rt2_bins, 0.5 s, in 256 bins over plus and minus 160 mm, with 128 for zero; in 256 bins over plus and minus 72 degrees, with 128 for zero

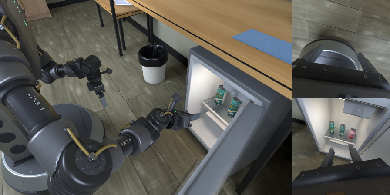R 598 -427 476, 88 13 -46, 31 -89 33, 46. L 314 -33 394, 0 0 -100, 0 -100 0, 110. Camera 229 -809 1061, 30 67 -68, 88 -47 -7

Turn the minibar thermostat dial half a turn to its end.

0 164 116 151 111 95 127 148 128 128 128 128 128 128 0
